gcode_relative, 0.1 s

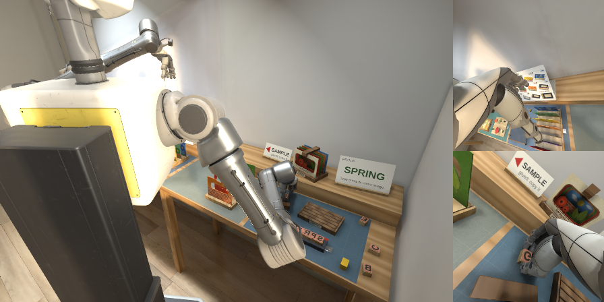R 443 -524 23, 3 -1 -100, 90 -42 3, 28, tips 14 25 134, 26 68 136, 7 70 135, -11 44 71. L 689 56 523, 0 0 -100, -100 0 0, 104, tips 9 10 133, 25 -112 135, 6 -113 135, -11 -113 131. Base. Camera -435 -365 701, 88 11 -45, 11 -99 -3

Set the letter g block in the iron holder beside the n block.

T1 G91 G1 X0.1 Y0.1 Z1.8 A0.0 B0.0 C0.0 S11.9
T1 M100 (thumb) 0.2 3.9 -1.6
T1 M100 (index) -0.3 -1.6 -0.6
T1 M100 (middle) 0.0 -2.1 -0.7
